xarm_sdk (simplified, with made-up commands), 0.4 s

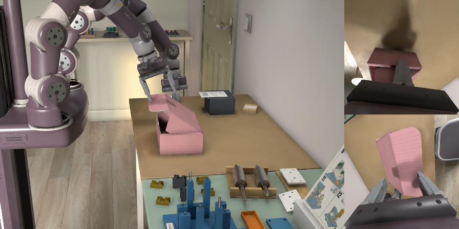R 412 21 183, 34 0 -94, -94 1 -34, 81. L 481 120 85, 13 -27 -95, 99 2 13, 0. Base. Camera 302 -1457 646, 9 93 -34, 100 -10 1
right.set_servo_cartesian([412.1, 21.4, 182.9, -160.2, 0.1, -90.6])
right.set_gripper_position(733)
left.set_servo_cartesian([481.1, 120.3, 85.4, 172.2, 15.6, 88.8])
left.set_gripper_position(0)
base.move(0.0, 0.0, 0.0)

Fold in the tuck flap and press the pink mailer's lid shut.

right.set_servo_cartesian([421.8, 20.3, 146.8, -162.7, 0.0, -90.0])
left.set_servo_cartesian([477.6, 119.0, 71.3, 173.2, 14.9, 88.9])
base.move(0.0, -0.1, 0.0)
